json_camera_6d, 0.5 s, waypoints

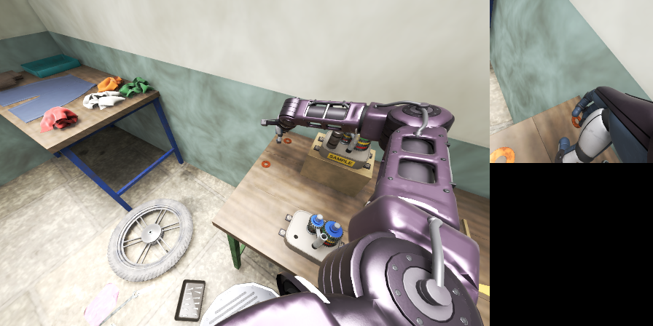R 130 -102 697, 0 67 75, 7 -74 66, 21, tips 13 15 94, 14 62 92, 6 37 61, -8 34 54, -18 33 48. Base. Head -29 49. Camera 561, 0 -66 -75
{"arm": {"position": [0.130, -0.102, 0.697], "rotation": [-0.997, -0.059, 0.046, 0.074, -0.744, 0.664], "gripper": 0.021, "thumb": [0.013, 0.015, 0.094], "index": [0.014, 0.062, 0.092], "middle": [0.006, 0.037, 0.061], "ring": [-0.008, 0.034, 0.054], "little": [-0.018, 0.033, 0.048]}, "base": [0.000, 0.000, 0.000], "head": [-0.498, 0.849]}

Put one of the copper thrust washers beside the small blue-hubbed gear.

{"arm": {"position": [0.205, -0.147, 0.775], "rotation": [-0.938, -0.257, 0.232, 0.347, -0.703, 0.621], "gripper": 0.030, "thumb": [0.013, 0.010, 0.091], "index": [0.013, 0.069, 0.092], "middle": [0.005, 0.036, 0.063], "ring": [-0.008, 0.034, 0.055], "little": [-0.017, 0.033, 0.051]}, "base": [0.000, 0.000, 0.000], "head": [-0.497, 0.849]}
